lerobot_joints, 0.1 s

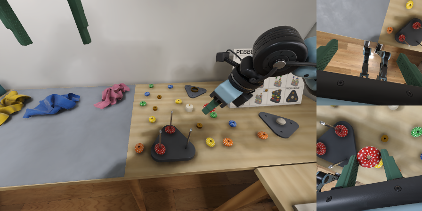R joints 151 53 -105 117 -83 70 29, 518 -199 178, 32 20 -93, 57 -82 1, 42. L joints 161 28 -91 73 -61 115 -129, 515 186 388, 0 0 -100, 0 -100 0, 110. Torso joints 313. Base. Head -4 41. Camera 228 -5 442, 76 -5 -65, -6 -100 0
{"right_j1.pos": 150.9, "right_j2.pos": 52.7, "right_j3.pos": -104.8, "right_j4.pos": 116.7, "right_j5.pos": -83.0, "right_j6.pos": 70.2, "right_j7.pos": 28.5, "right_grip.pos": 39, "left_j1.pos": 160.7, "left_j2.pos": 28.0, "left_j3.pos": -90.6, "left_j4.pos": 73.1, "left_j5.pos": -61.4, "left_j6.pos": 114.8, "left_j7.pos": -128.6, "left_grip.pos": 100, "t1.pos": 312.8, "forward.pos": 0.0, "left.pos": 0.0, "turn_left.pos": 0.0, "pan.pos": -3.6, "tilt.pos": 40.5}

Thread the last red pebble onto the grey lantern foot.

{"right_j1.pos": 150.0, "right_j2.pos": 54.0, "right_j3.pos": -101.3, "right_j4.pos": 122.3, "right_j5.pos": -78.6, "right_j6.pos": 70.2, "right_j7.pos": 18.8, "right_grip.pos": 30, "left_j1.pos": 160.7, "left_j2.pos": 28.0, "left_j3.pos": -90.6, "left_j4.pos": 73.1, "left_j5.pos": -61.5, "left_j6.pos": 114.8, "left_j7.pos": -128.6, "left_grip.pos": 100, "t1.pos": 312.9, "forward.pos": -0.2, "left.pos": 0.1, "turn_left.pos": 0.0, "pan.pos": -3.7, "tilt.pos": 40.5}
